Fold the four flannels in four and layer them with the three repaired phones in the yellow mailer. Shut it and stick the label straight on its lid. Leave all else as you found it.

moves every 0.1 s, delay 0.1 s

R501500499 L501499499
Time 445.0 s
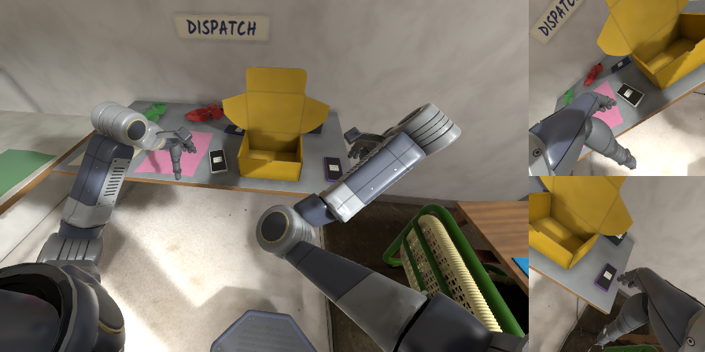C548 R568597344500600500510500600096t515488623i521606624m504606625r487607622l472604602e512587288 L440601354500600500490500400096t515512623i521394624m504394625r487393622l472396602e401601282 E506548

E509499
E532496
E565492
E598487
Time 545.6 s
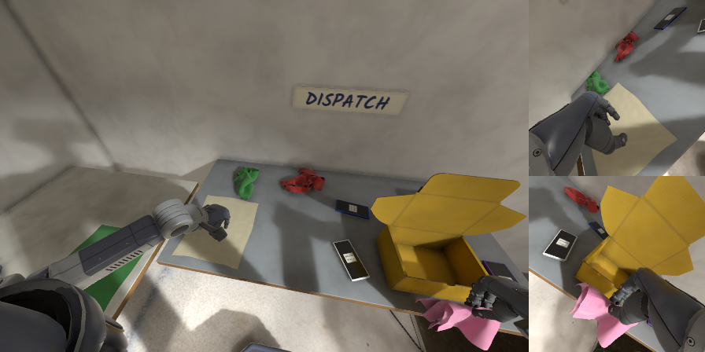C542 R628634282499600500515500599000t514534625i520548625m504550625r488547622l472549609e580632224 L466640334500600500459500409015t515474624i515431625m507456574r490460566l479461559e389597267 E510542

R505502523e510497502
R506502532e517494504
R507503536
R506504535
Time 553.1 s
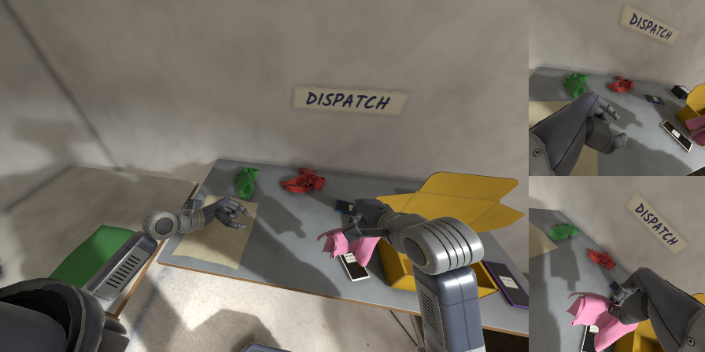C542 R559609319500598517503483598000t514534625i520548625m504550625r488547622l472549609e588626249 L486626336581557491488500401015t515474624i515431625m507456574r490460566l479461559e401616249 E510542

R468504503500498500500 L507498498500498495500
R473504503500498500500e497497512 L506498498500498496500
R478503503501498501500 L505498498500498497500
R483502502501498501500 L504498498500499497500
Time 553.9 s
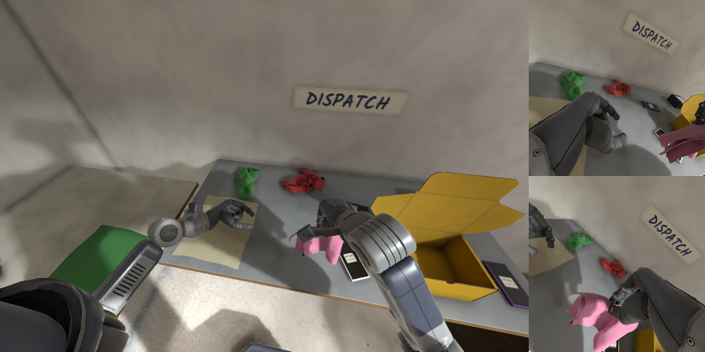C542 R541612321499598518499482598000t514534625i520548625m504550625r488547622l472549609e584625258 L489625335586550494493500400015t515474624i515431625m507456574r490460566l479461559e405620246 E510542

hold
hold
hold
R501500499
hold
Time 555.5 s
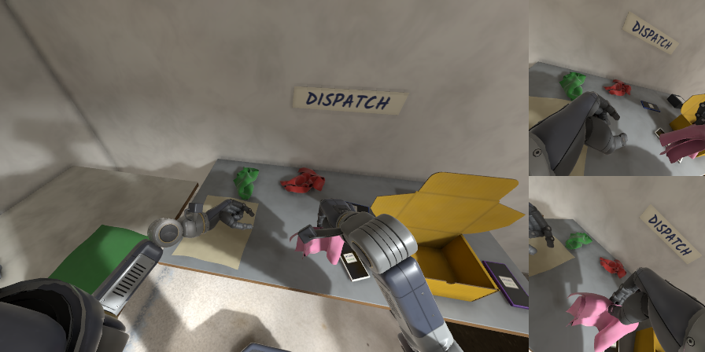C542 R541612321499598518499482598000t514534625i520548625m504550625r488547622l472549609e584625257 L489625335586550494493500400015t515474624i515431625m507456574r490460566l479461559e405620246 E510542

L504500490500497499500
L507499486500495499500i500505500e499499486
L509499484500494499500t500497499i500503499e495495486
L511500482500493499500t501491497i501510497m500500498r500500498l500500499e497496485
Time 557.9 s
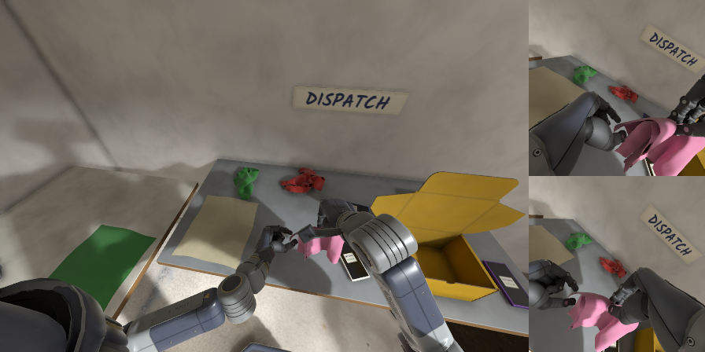C542 R541612321499598518499482598000t514534625i520548625m504550625r488547622l472549609e584625257 L522630323584543535538500408007t515469624i515438626m506456574r490460566l478461560e418627255 E510542

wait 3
L499500499
hold
L499499499
hold
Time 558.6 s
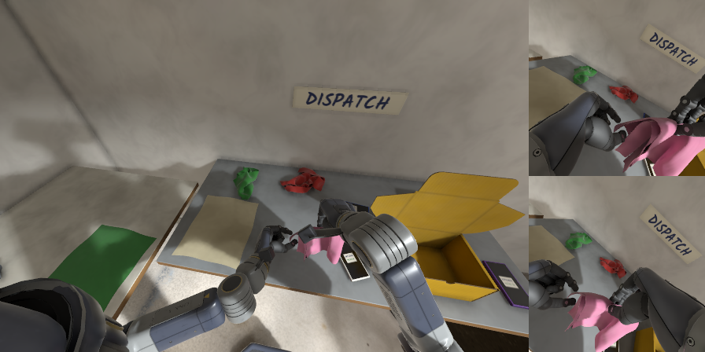C542 R541612321499598518499482598000t514534625i520548625m504550625r488547622l472549609e584625257 L521630323584542535538500408007t515469624i515438626m506456574r490460566l478461560e418627255 E510542

hold
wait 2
Lt500497500i501503500
Lt500495500i501506500
Lt500495500
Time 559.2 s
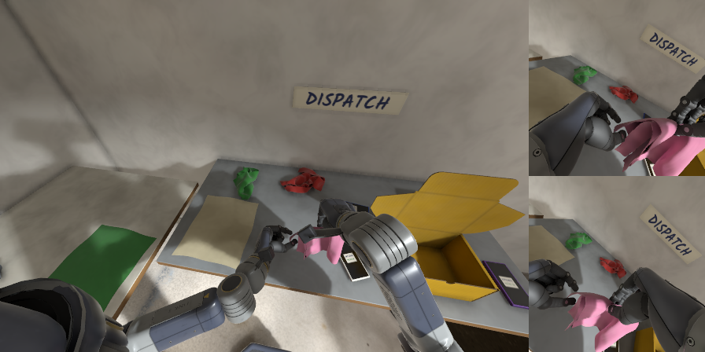C542 R541612321499598518499482598000t514534625i520548625m504550625r488547622l472549609e584625257 L521630323584543535538500408005t515468624i516439626m506456574r490460566l478461560e417627255 E510542

Lt499495500i500506500
Lt500495500i501506500
Lt500495500i501506500
Lt500495500i501507499
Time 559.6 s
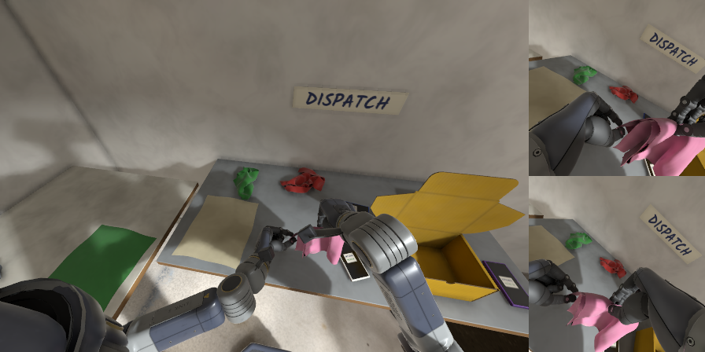C542 R541612321499598518499482598000t514534625i520548625m504550625r488547622l472549609e584625257 L521630323584543535538500408000t515462625i517446626m506456574r490460566l478461560e418627255 E510542

Lt500494500i501507498
Lt500492499
Lt501494498i501505498
Lt501490496i501511496m500500498r500500498l501500498
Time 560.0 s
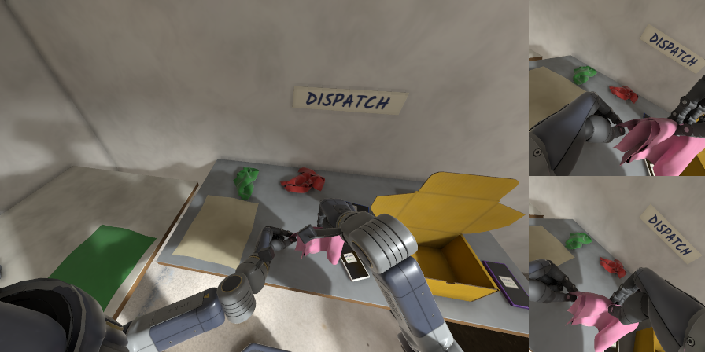C542 R541612321499598518499482598000t514534625i520548625m504550625r488547622l472549609e584625257 L521630323584543535538500408000t515461626i517446626m506456574r490460566l478461560e418627255 E510542

Lt501486495i502514495m500500497r500500497
Lm500500497l501499497
Lt501483495i502513495m500500497r500500497l501500497
L500500499m500500497r500500497
Lm500500497l500500498
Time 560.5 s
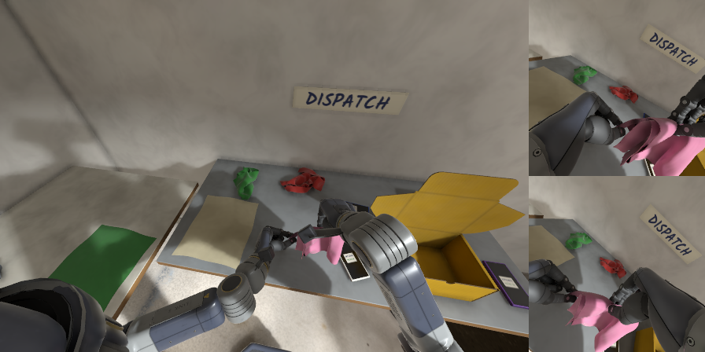C542 R541612321499598518499482598000t514534625i520548625m504550625r488547622l472549609e584625257 L521630323584543535538500408000t515463626i517449625m506456571r490460563l479460557e418627255 E510542

Lm500500497r500500497l500500498
Lm500500497l500500498
L501500500m500500497r500499497l500499498
Lm500500497l500499498
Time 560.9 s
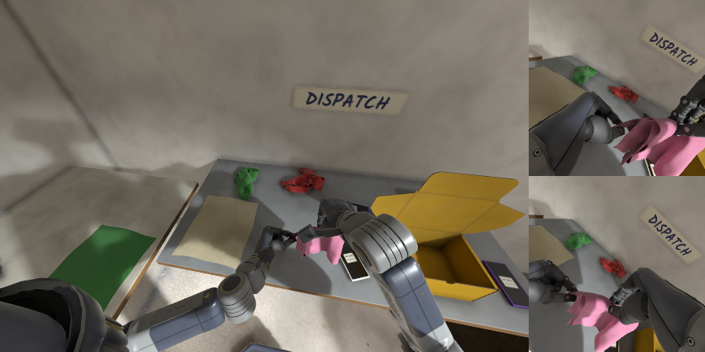C542 R541612321499598518499482598000t514534625i520548625m504550625r488547622l472549609e584625257 L521630323584543535538500408000t514461625i516447626m506456567r490460559l479461554e418627255 E510542

L500499499m500500497r500499498
Lm500499498r500499498l500499498
hold
Lm500499499r499499499l500499499
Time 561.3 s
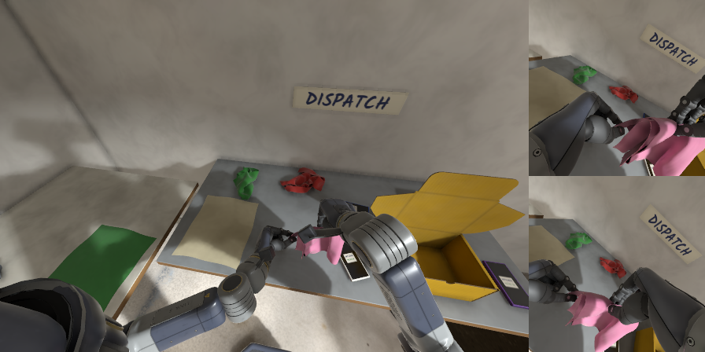C542 R541612321499598518499482598000t514534625i520548625m504550625r488547622l472549609e584625257 L522630323584543535538500408000t514461625i516447626m507456563r490459557l478459551e418628255 E510542

Lr499498499
hold
Rt501511497i500498499m500497498
Rt501498501i501515504m501491490r501496497l501499499
Rt501479502i499532504m502487472r503487481l507492492
Rt500461500i498551500m503492458r504487459l512486474
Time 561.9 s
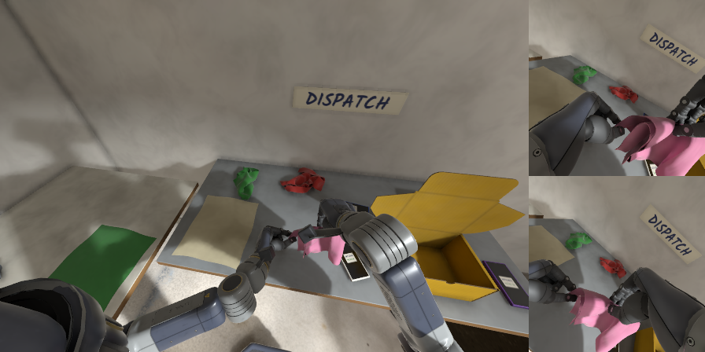C542 R541612321499598518499482598002t515533625i521554627m504546620r488545620l473548609e584625257 L521630323584543535538500408000t514461625i516447626m507455563r490457556l478458551e418628255 E510542

Rt501463498i497545496m502501461r501497452l508489459
Rt500474497i495530495m500506477l501498462
R500499499500500499500t500486497i496514496l497504476
Rt499492498l499503491
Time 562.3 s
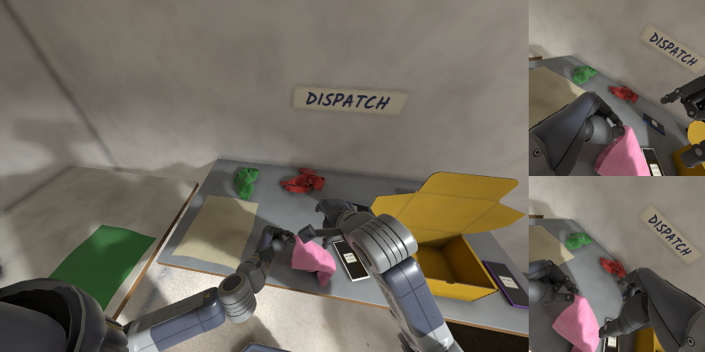C542 R541612321499598518499482598066t515492624i516603625m506543575r490538569l480537563e584625257 L521630323584543535538500408000t514461625i516447626m507455563r490457556l478458551e418628255 E510542

Rr500501499
Rl500500499
R500500499i500501500r500501499l499501498
R501500499500500501500t500508501i500493501r500501498 L499500499
R505498498500500502500t500512501i500488501l500501499 L497499500
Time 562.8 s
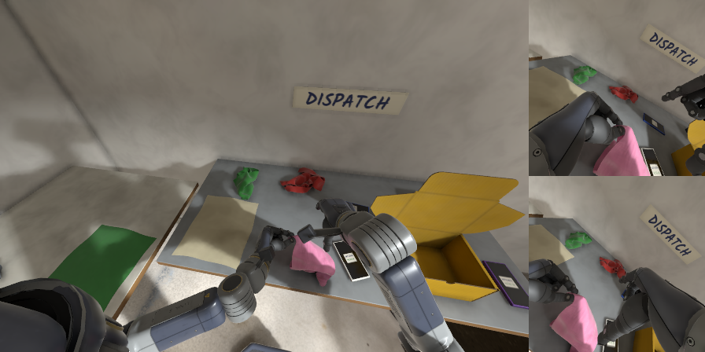C542 R541612321500598518499482598071t515488623i515605624m506543575r490539567l479538561e584625257 L521630323584543535538500408000t514461625i516447626m507455563r490457556l478458551e418628255 E510542

R509496497500500503500t500513501i500488501r500501499 L496498500500502501500
R513496497500500504500t500513500i500492499 L494497501501503501500
R515496497500500505500t500513500i500491499 L493496502501504502500
R517496496500500506500t500513500i500489500 L491493503501504503500
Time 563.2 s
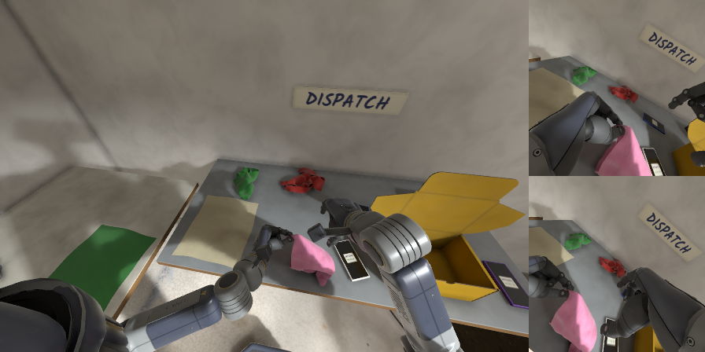C542 R545611321495598518499482598050t515502624i515591626m506543575r490540566l479539559e584626254 L520630324584543533536501407000t514461625i516447626m507455563r490457556l478458551e415626256 E510542

R518496496500500507500t500513500i500488500 L491491503502505503500
R517497496501500507500t500511500i500488500 L492490503502505503500
R515499497501500508500t500509500i500488500 L494486503502506502500
R514501497500501510500t500507500i500495500 L495484503504506502500
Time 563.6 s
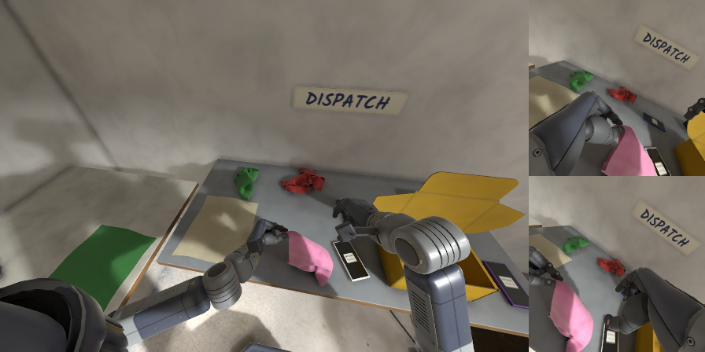C542 R552610320485597518501482598028t515517624i515577625m506543575r490540566l479539559e584628248 L516626325584546528529505405000t514461625i516447626m507455563r490457556l478458551e409622259 E510542

R513504498500501511500t500501500i500495500 L495481503506506503500
R512506498501500511500t500502500i500498500 L495477504506506503500
R511507498501500511500t500502499i500495499m500500499r500500499 L495474505506506503500
R511509499501500511500t500502500i500499500r499500500 L496471505506506503500
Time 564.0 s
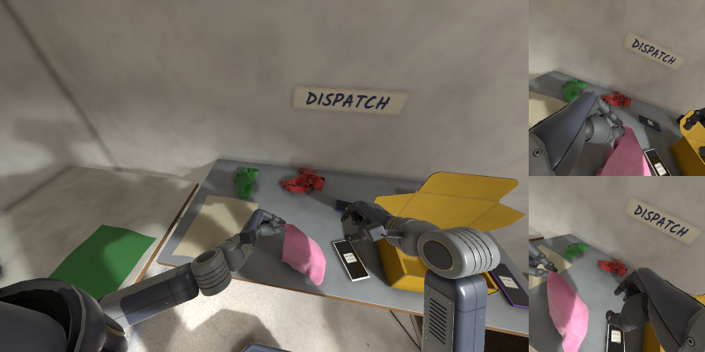C542 R557611319470594519504482598019t515522624i515570625m506543575r490540566l479539559e580632240 L514618327585548524520513403000t514461625i516447626m507455563r490457556l478458551e404616265 E510542

R509510500501500511500t500503500i500497500 L497470504506507503500
R507511500500500511500t500500501i500501500 L498470504506507503500e487470526
R506511499500500511500 L499471503506506502500e489470524
R504510499501500511500t500499500r501500500 L499473502506505502500e492473519
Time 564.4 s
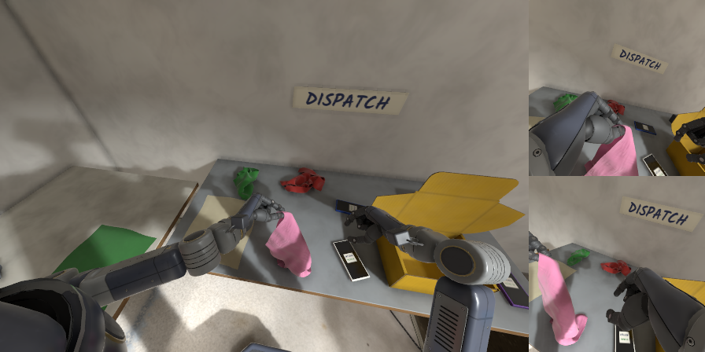C542 R561616319453586519508482598016t515525625i515568625m506543574r489540566l479539560e571635233 L513604330584551519508523403000t514461625i516447626m507455563r490457556l478458551e397601278 E510542

R502509500502500511500 L500474501506504502500e494476516
R501510500502500511500 L501474500505503501500
R501510500501500511500 L500475500505503501500
R501511500501500511500 L501476500505503501500
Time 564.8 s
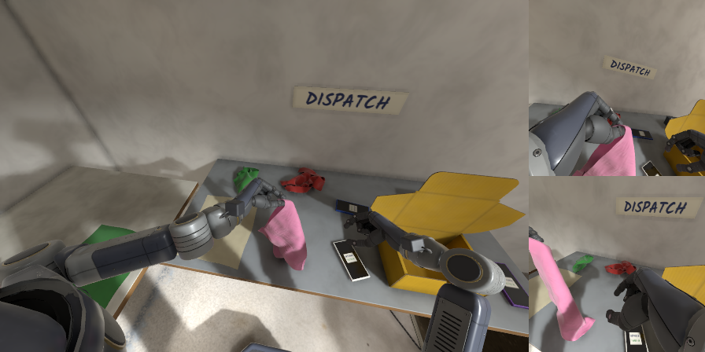C542 R561620320439576521511482598017t515524624i515569625m506543574r490540566l479539560e564636230 L513592330584551518501531405000t514461625i516447626m507455563r490457556l478458551e394591284 E510542

R500511501502500511500 L501476500505503501500
R499511501502500511500 L502477500505503501500
R498510500501500510500 L502479499505502501500e498478509
R498508500501500508500 L502482499504502501500e498480507
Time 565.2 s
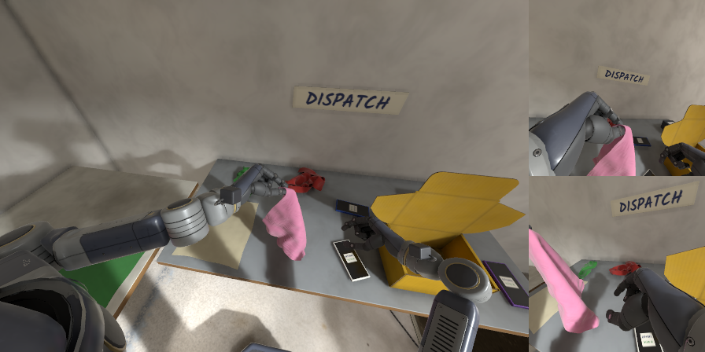C542 R561624320428566522513482597017t515524624i515569625m506543574r490540566l479539560e560636228 L513583331584552518497537407000t514461625i516447626m507455563r490457556l478458551e394584288 E510542

R498507500501500507500 L502485499503502501500e498486505
R498506500501500505500 L501489499503501500500e499490503
R498504500500500503500 L501492499502501500500e500493502
R499501499500500502500
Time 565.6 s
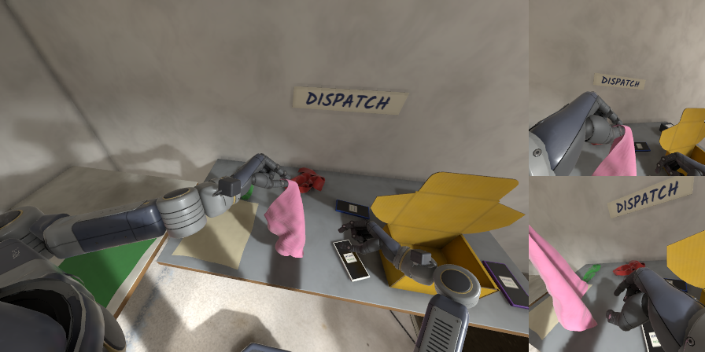C542 R559627321421557523515482597017t515524624i515569625m506543574r490540566l479539560e557636227 L514577331583552518494542409000t514461625i516447626m507455563r490457556l478458551e393577290 E510542

hold
hold
hold
hold
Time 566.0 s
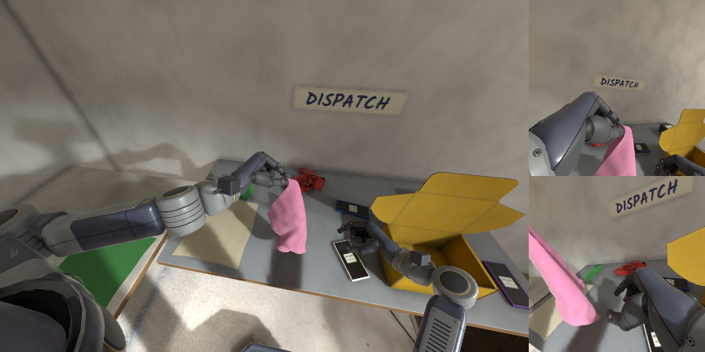C542 R559628321420556523516482597017t515524624i515569625m506543574r490540566l479539560e556636226 L514576331584552518493542410000t514461625i516447626m507455563r490457556l478458551e393576290 E510542

hold
hold
hold
hold
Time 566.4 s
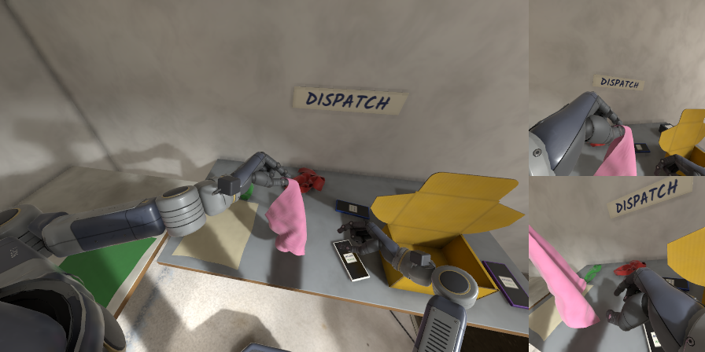C542 R559628321420556523516482597017t515524624i515569625m506543574r490540566l479539560e556636226 L514576331584552518493542410000t514461625i516447626m507455563r490457556l478458551e393576290 E510542

hold
hold
hold
hold
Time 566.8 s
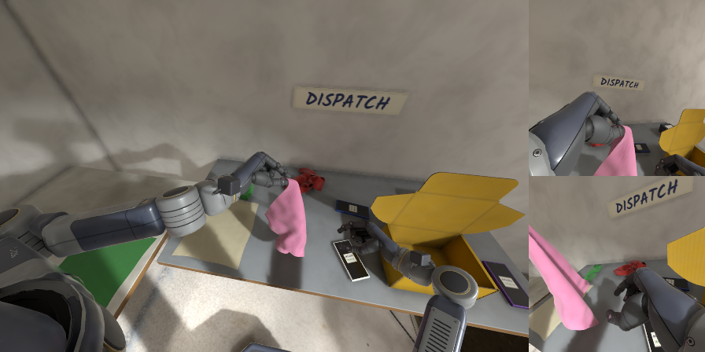C542 R559628321420556523516482597017t515524624i515569625m506543574r490540566l479539560e556636226 L514576331584552518493542410000t514461625i516447626m507455563r490457556l478458551e393576290 E510542

hold
hold
hold
hold
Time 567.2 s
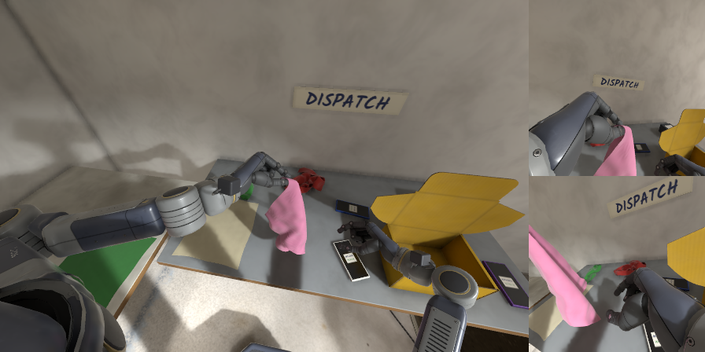C542 R559628321420556523516482597017t515524624i515569625m506543574r490540566l479539560e556636226 L514576331584552518493542410000t514461625i516447626m507455563r490457556l478458551e393576290 E510542

hold
hold
hold
hold
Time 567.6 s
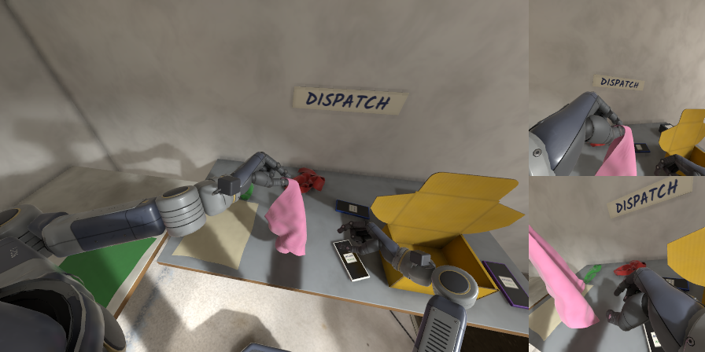C542 R559628321420556523516482597017t515524624i515569625m506543574r490540566l479539560e556636226 L514576331584552518493542410000t514461625i516447626m507455563r490457556l478458551e393576290 E510542

hold
hold
hold
hold
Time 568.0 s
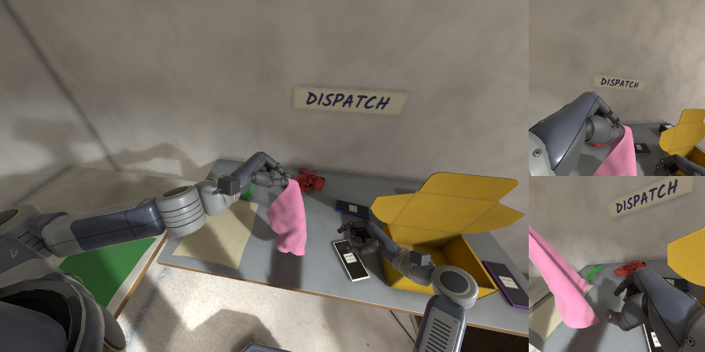C542 R559628321420556523516482597017t515524624i515569625m506543574r490540566l479539560e556636226 L514576331584552518493542410000t514461625i516447626m507455563r490457556l478458551e393576290 E510542

hold
hold
hold
hold
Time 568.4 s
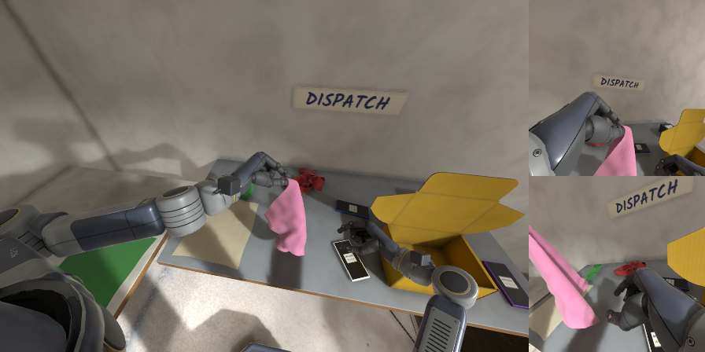C542 R559628321420556523516482597017t515524624i515569625m506543574r490540566l479539560e556636226 L514576331584552518493542410000t514461625i516447626m507455563r490457556l478458551e393576290 E510542

hold
hold
hold
hold
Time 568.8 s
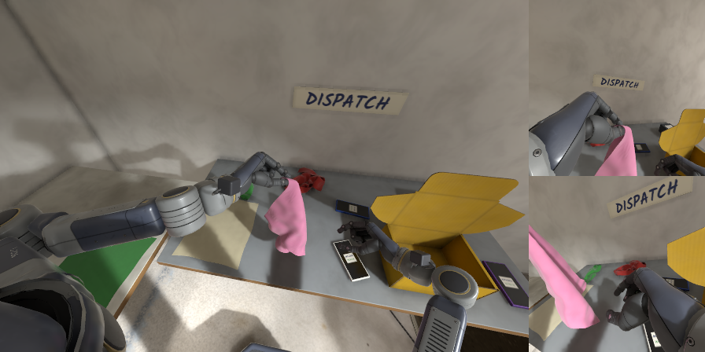C542 R559628321420556523516482597017t515524624i515569625m506543574r490540566l479539560e556636226 L514576331584552518493542410000t514461625i516447626m507455563r490457556l478458551e393576290 E510542

hold
hold
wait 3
L499499500501499502500
L499499502502498503500
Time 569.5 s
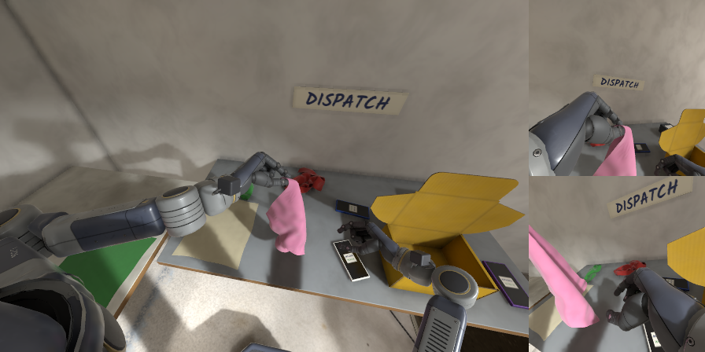C542 R559628321420556523516482597017t515524624i515569625m506543574r490540566l479539560e556636226 L514576331583552518493542410000t514461625i516447626m507455563r490457556l478458551e393576290 E510542

L499499503502498505500
L497499505503497506500
L497498505504497508500
L497498506504496509500
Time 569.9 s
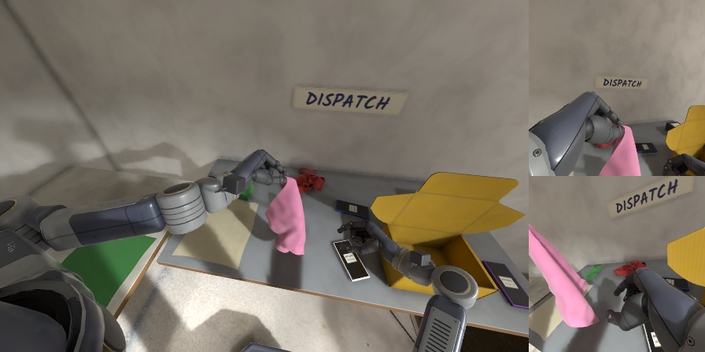C542 R559628321420556523516482597017t515524624i515569625m506543574r490540566l479539560e556636226 L513576333579557523493545411000t514461625i516447626m507455563r490457556l478458551e393572292 E510542

L496498507505495510500e504476509
L496499507505495510500e506475509
L497499507505496510500
L497499507505495511500
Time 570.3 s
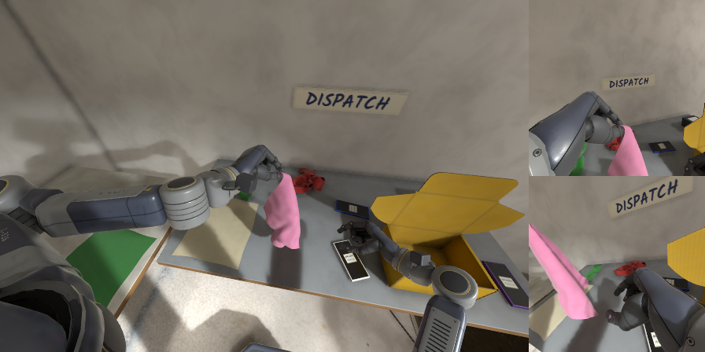C542 R559628321420556523516482597017t515524624i515569625m506543574r490540566l479539560e556636226 L511576337567567533492550414000t514461625i516447626m507455563r490457556l478458551e396560297 E510542

L498498506505495511500
L499498504505495511500
L499498504505495511500
L499499503505495511500
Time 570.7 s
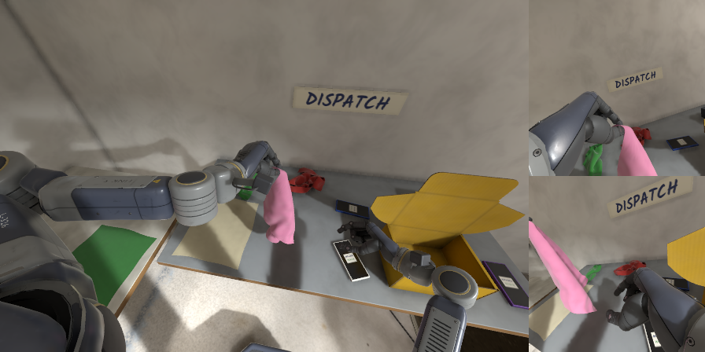C542 R559628321420556523516482597017t515524624i515569625m506543574r490540566l479539560e556636226 L509576340552574542489555417000t514461625i516447626m507455563r490457556l478458551e402551301 E510542

L499499503504495511500e517488511
L500499502503494510500e518493513
L500499502503493510500
L500500502502493511500
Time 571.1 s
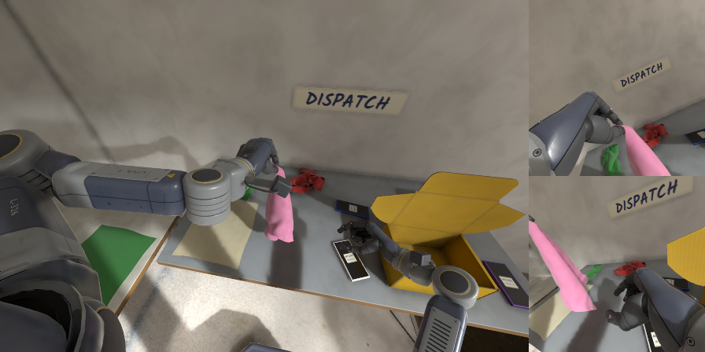C542 R559627321420556523516482597017t515524624i515569625m506543574r490540566l479539560e556636226 L508576342538578549487557419000t514461625i516447626m507455563r490457556l478458551e407547305 E510542

L501500502502493511500
L501500501502492510500
L500500501502492510500e526495512
L500501502502493510500e524503512
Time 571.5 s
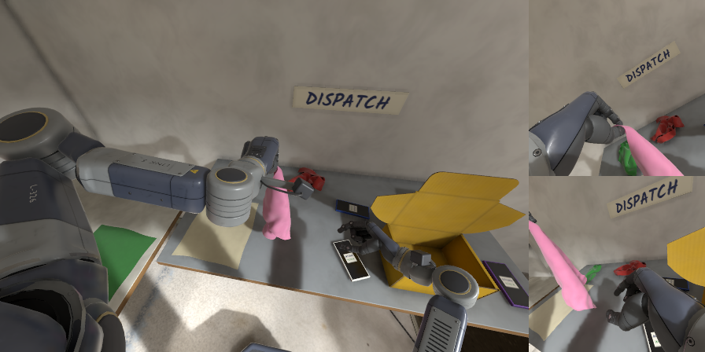C542 R559627321420556523516482597017t515524624i515569625m506543574r490540566l479539560e556636226 L507576344517581555487558419000t514461625i516447626m507455563r490457556l478458551e421540311 E510542

L501502502502493510500
L501501501502492511500
L501500500502492511500
L501501500502493510500
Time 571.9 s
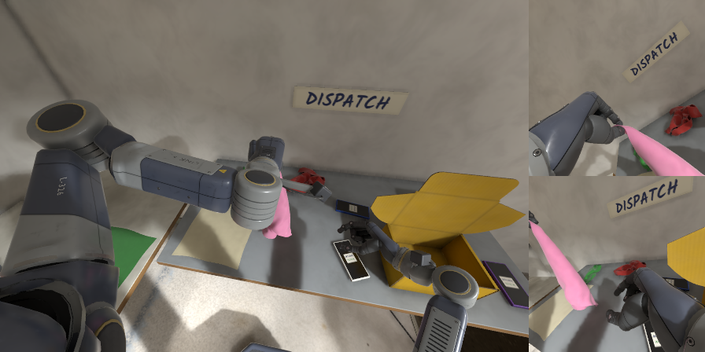C543 R559627321420556523516482597017t515524624i515569625m506543574r490540566l479539560e556636226 L507577345500581558487558419000t514461625i516447626m507455563r490457556l478458551e429539315 E510542

L501502500502493509500
L501502500501494509500
L501502500501495508500e519493501
L500501499501495507500
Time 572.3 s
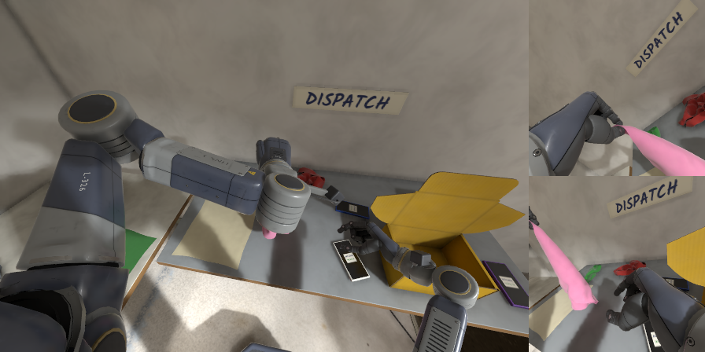C542 R559627321420556523516482597017t515524624i515569625m506543574r490540566l479539560e556636226 L507578346482579559487557419000t514461625i516447626m507455563r490457556l478458551e440537317 E510542

L500500499501496505500e514494499
L500500499501497503500
hold
hold
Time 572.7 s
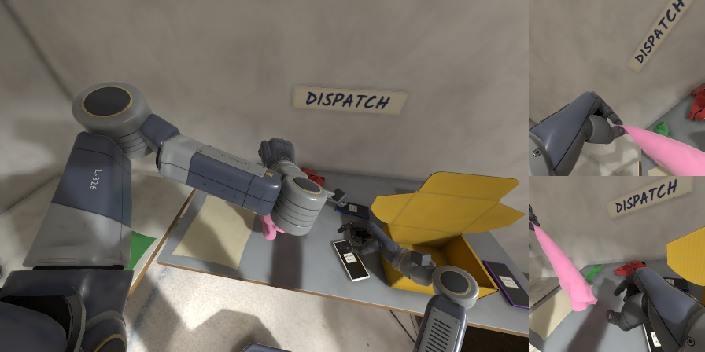C542 R559627321420556523516482597017t515524624i515569625m506543574r490540566l479539560e556636226 L507578346472576558487557419000t514461625i516447626m507455563r490457556l478458551e446534316 E510542

hold
hold
hold
hold
hold
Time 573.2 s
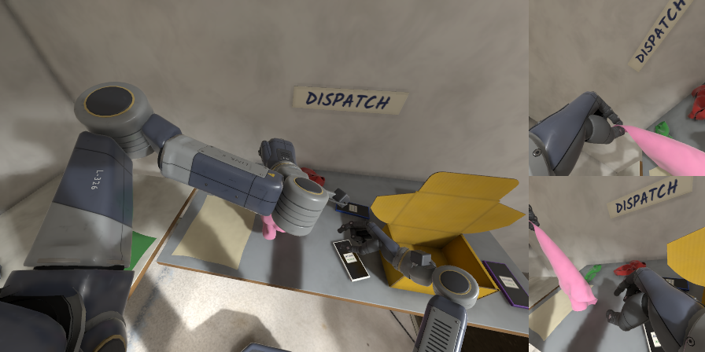C542 R559627321420556523516482597017t515524624i515569625m506543574r490540566l479539560e556636226 L507578346472576559487558419000t514461625i516447626m507455563r490457556l478458551e446534316 E510542

hold
hold
hold
hold
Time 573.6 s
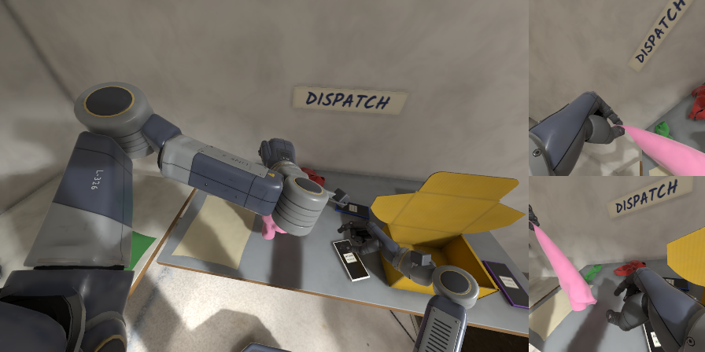C542 R559627321420556523516482597017t515524624i515569625m506543574r490540566l479539560e556636226 L507578346472576559487558419000t514461625i516447626m507455563r490457556l478458551e446534316 E510542

hold
hold
hold
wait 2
R499499499500500499500 L506498497500501499500
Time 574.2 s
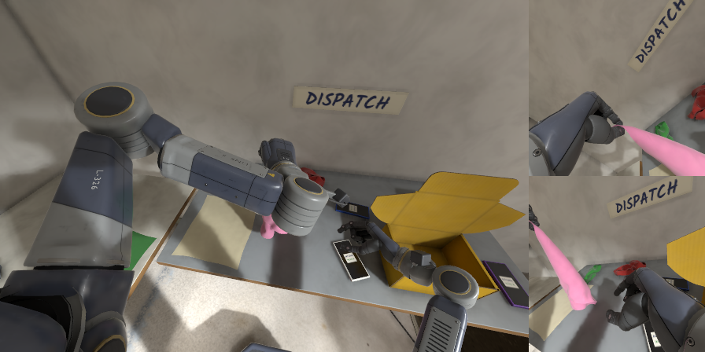C542 R559627321420556523516482597017t515524624i515569625m506543574r490540566l479539560e556636226 L507578346472576559487558419000t514461625i516447626m507455563r490457556l478458551e446534316 E510542

R499499500499499498500 L513497495500502498500
R499500500499499496500 L518496492499502497500
R499501501499499495500 L521495491499503496500e514501501
R498501502499498495500 L522495491499504495500e514500500
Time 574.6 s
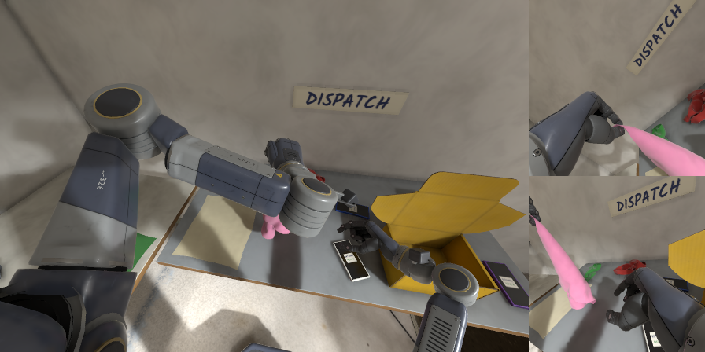C542 R559627321422559522514483598017t515524624i515569625m506543574r490540566l479539560e557636227 L512577344475577559487557419000t514461625i516447626m507455563r490457556l478458551e450535317 E510542

R498501502498498494500 L521496491499504494500e511502501
R498502503498498493500 L517497493499505493500e506504501
R497503505498497493500 L511498495499505493500
R496504506498496492500 L503501498498506492500
